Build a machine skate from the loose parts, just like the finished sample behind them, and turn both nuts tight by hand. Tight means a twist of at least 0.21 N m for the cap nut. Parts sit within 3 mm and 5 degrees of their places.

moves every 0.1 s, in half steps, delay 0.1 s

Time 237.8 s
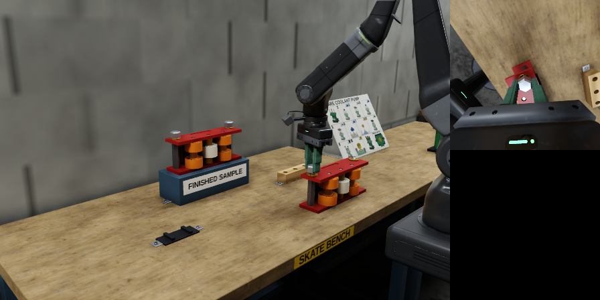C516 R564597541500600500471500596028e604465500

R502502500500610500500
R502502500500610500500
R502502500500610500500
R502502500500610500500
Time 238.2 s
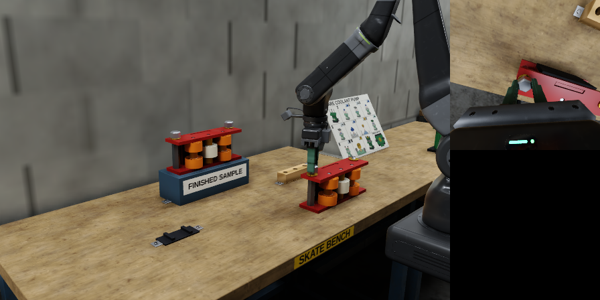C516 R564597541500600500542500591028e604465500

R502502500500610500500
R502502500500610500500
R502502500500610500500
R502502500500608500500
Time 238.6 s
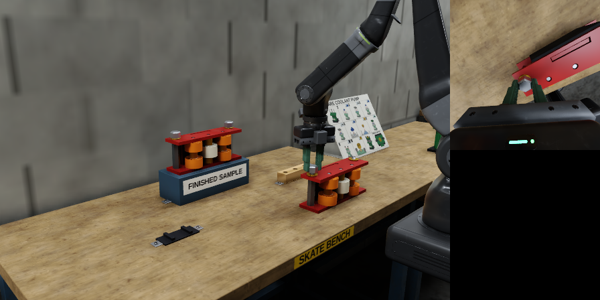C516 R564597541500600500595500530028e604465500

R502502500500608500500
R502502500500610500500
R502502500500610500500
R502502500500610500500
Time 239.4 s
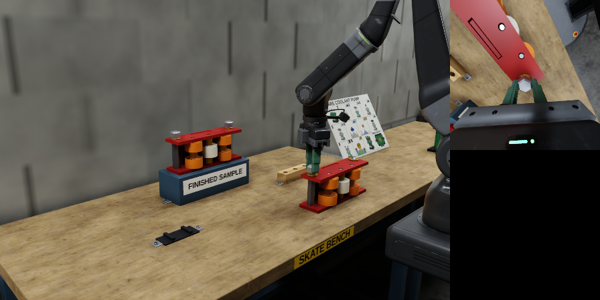C516 R564597541500600500512500401028e604465500

R502500500500564500500
R502500500500522500500
hold
hold
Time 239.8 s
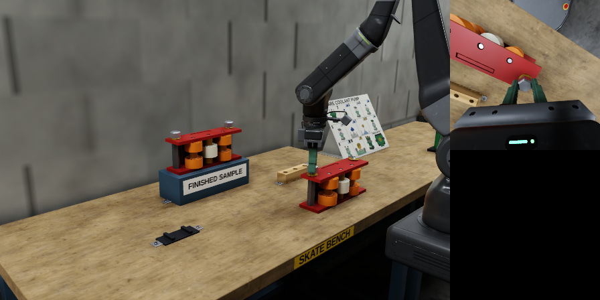C516 R564597541500600500473500404028e604465500

R504502500500500500511
hold
hold
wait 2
R500498500
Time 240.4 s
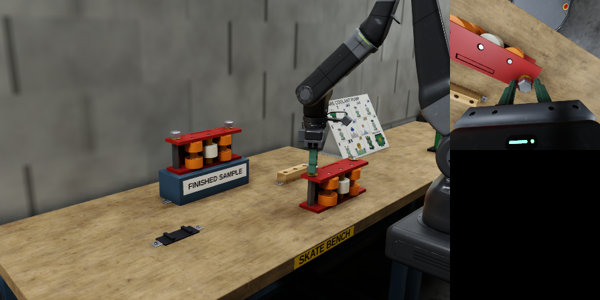C516 R564597541500600500473500404039e604466500

R500498500500494500500
R500498500500456500500
R502500498500416500500
R502500498500398500500
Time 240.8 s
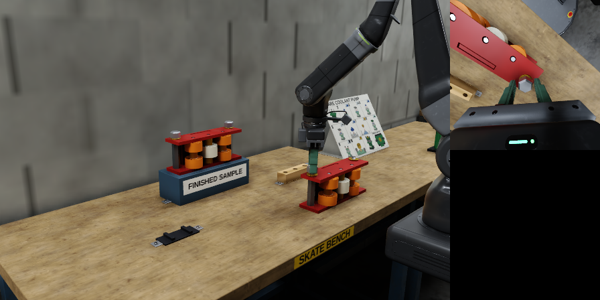C516 R564597542500600500487500401039e604466500

R502498500500396500500
R502498500500396502500
R502500500500394502500
R502500500500394500500
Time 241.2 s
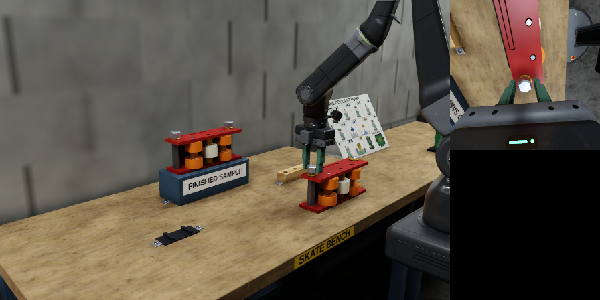C516 R564597541500600500569500428039e604465500

R500498500500396500500
R500498500500396500500
R502500500500394500500
R502500498500394500500
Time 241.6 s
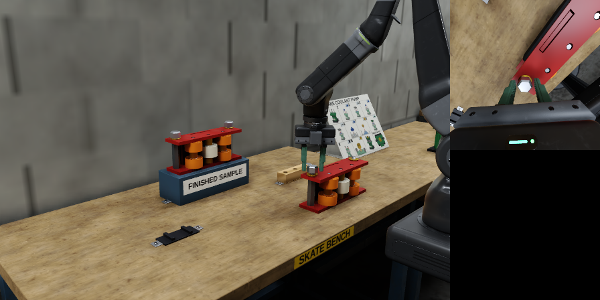C516 R564597542500600500600500500039e604465500

R502500498500396500500
R502498500502396500500
R502498500502394500500
R502500500500394500500
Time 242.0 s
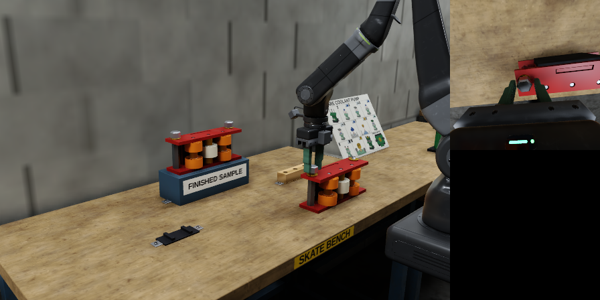C516 R564597541500600500576500565039e604465500

R500500500500396500500
R500498500500396500500
R502498498500394500500
R502500498500394500500
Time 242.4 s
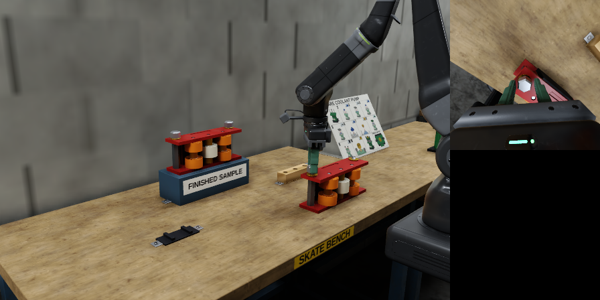C516 R564597541500600500496500600039e604465500

R502500500500396500500
R502500500502396500500
R502498500502394500500
R502498500500394500500
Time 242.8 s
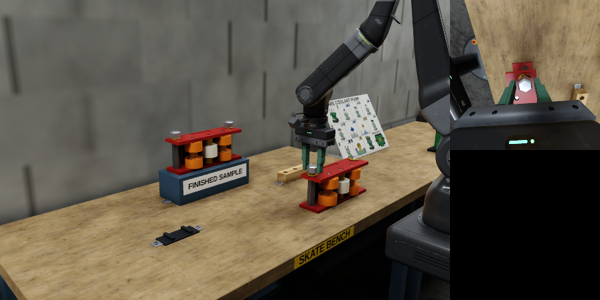C516 R564597541500600500425500566039e604466500

R500500500500396500500
R500500500500396500500
R502498498500402500500
R502498498500440500500
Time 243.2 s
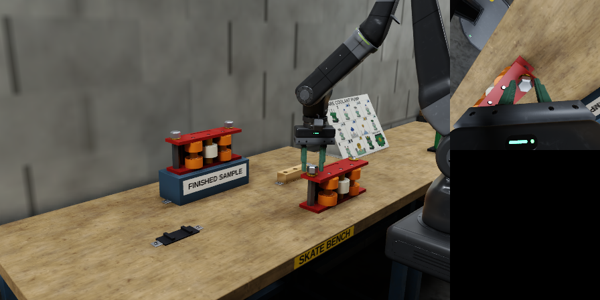C516 R564597541500600500400500493039e604466500

R502500500500480500500
hold
R502498500500500500461
hold
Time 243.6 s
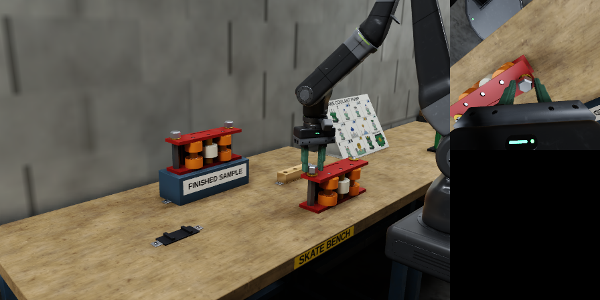C516 R564597541500600500403500475039e604466500

hold
hold
hold
hold
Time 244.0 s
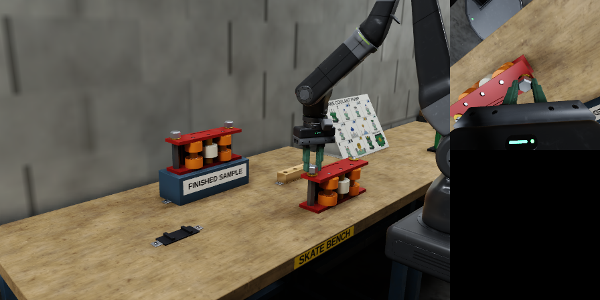C516 R564597541500600500403500475028e604466500

R502500500500508500500
R502500500500546500500
R502500500500584500500
R502500500500602500500
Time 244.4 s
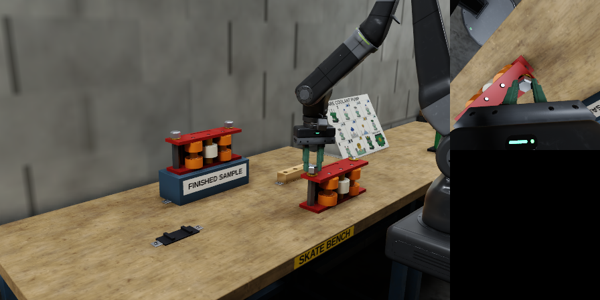C516 R564597541500600500400500499028e604466500

R502500500500604500500
R502500500500604500500
R502500500500606500500
R502500500500606500500
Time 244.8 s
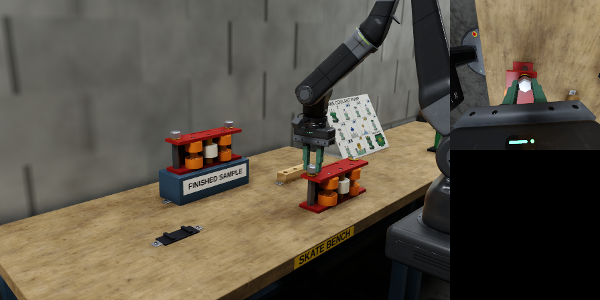C516 R564597541500600500422500563028e604466500

R502500500500606500500
R502500500500606500500
R502500500500604500500
R502500500500604500500
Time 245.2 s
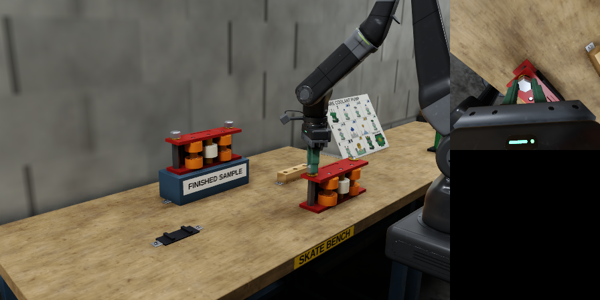C516 R564597541500600500493500600028e604466500

R502500500500606500500
R502500500500606500500
R502500500500604500500
R502500500500604500500
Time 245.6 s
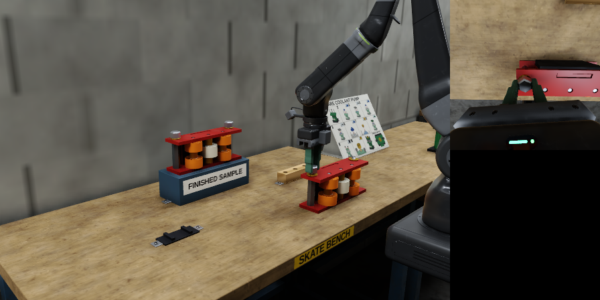C516 R564597541500600500574500567028e604466500

R502500500500606500500
R502500500500606500500
R502500500500606500500
R502500500500604500500
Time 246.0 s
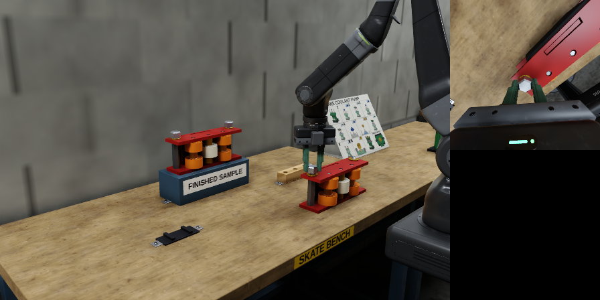C516 R564597541500600500600500493028e604466500

R502500500500604500500
R502500500500606500500
R502500500500606500500
R502500500500606500500
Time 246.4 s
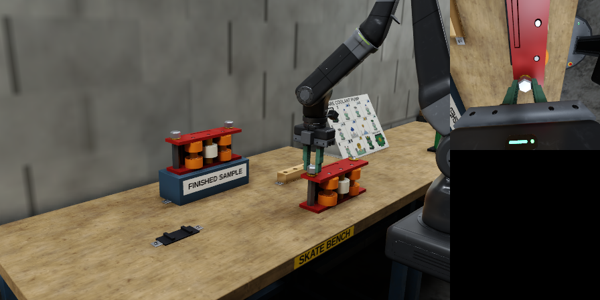C516 R564597541500600500572500430028e604466500

R504500500500604500500
R504500500500604500500
R502500500500598500500
R502500500500562500500
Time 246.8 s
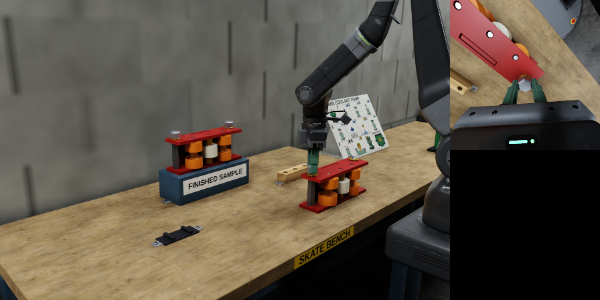C516 R564597541500600500490500400028e604466500

hold
hold
hold
R504500500500500500511
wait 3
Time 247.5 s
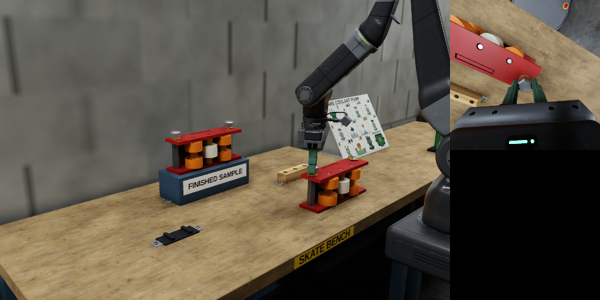C516 R564597541500600500473500404028e604466500

hold
hold
R500498500500476500500
R500498500500434500500
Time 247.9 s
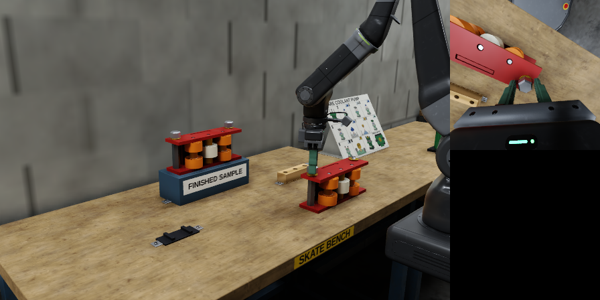C516 R564597541500600500475500403039e604466500

R500500500500404500500
R502500498500396500500
R502498498500396500500
R502498500500394500500
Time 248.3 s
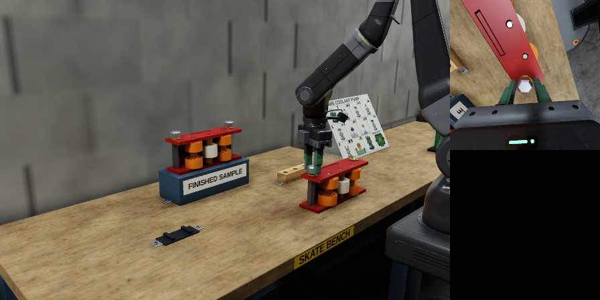C516 R564597541500600500544500410039e604466500

R502500500500394500500
R500500500500396500500
R500498500500396500500
R502498500500394500500
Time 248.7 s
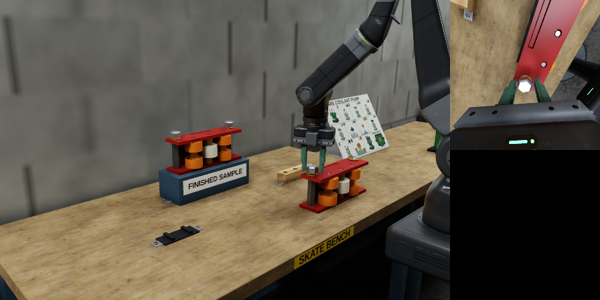C516 R564597541500600500592500460039e604466500

R502500500500394500500
R502500500500396500500
R502500500500396500500
R502498498500394500500
